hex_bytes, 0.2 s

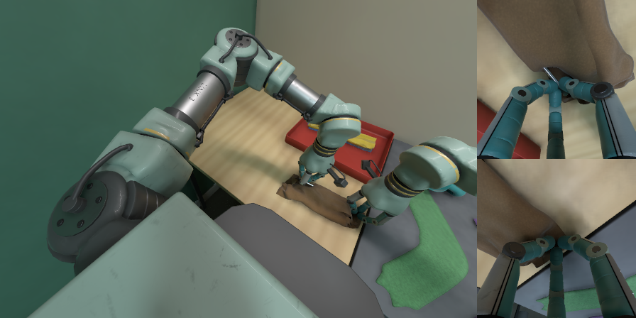R 359 466 181, 0 100 0, 91 0 -42, 6, tips 0 -11 147, 9 5 146, -10 6 147. L 227 464 293, 0 100 0, -64 0 -77, 2, tips 0 12 145, 3 -4 146, -7 -6 143. Base. Camera 482, 0 77 64, 100 0 0

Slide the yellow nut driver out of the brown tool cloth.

800800800800800800F4E800800800800800800800800800801807802800800800D56800800800800800800800800800800800800
